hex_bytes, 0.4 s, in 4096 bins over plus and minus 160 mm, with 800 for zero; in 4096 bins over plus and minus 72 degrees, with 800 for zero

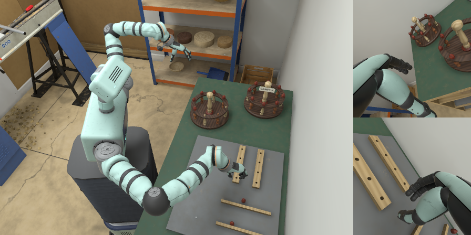R 174 1037 559, 0 100 0, 100 0 -4, 28, tips 12 19 105, 20 60 105, 6 60 106. L -48 867 1184, 0 100 0, -100 0 -4, 81, tips 13 10 103, 18 -89 104, 3 -90 105. Base. Camera 2014, -6 75 66, 100 8 0

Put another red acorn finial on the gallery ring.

4D598F99A80D80283EA628008008008008008008008008008067FF7FE800800800000800800800800800800800800800800800800
